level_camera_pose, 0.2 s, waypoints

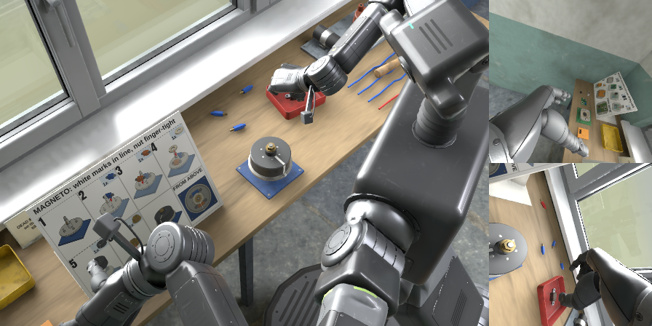R 97 1037 958, 13 90 43, -94 -3 34, 32, tips 14 14 125, 15 79 126, 7 43 74, -10 40 66, -22 39 60. L -274 775 294, -66 65 38, 38 -14 91, 96, tips 15 12 123, 21 -106 124, 4 -106 125, -13 -107 122, -28 -104 102. Base. Camera 1237, -1 81 58, 100 2 0
R524759490513590543406497534032t500500500i500500500m500500500r500500500l500500500 L431694324434565538538486591096t500500500i500500500m500500500r500500500l500500500 B500500500

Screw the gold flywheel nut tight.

R527758496506584553401499512032t499500500i501501500
